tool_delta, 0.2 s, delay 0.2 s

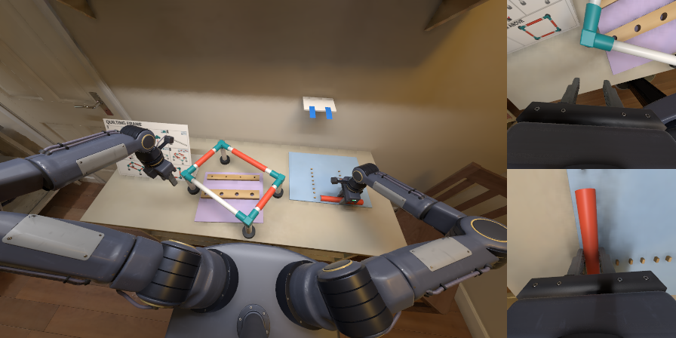R 430 759 366, 0 100 -1, 11 1 99, 27. L -334 568 358, 0 100 0, 87 0 -49, 44. Base. Camera 780, 0 81 59, 100 0 0

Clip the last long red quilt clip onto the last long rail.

R502499467500500500473 L500500500 B500500500
